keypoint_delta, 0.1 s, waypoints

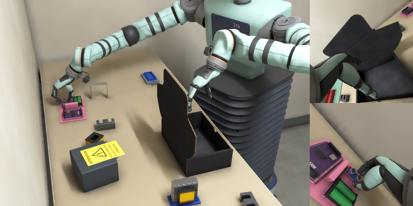R -371 718 1213, -2 99 10, -97 1 -24, 26, tips 12 20 104, 17 59 105, 3 58 106. L 135 567 942, 0 100 0, 76 0 65, 81, tips 13 10 103, 18 -89 104, 3 -89 105. Base. Camera 1542, 0 52 86, 100 1 0

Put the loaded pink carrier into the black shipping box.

R506468496486501503498499497t500500500m500500500 L500500501499501500500501500 B500500500
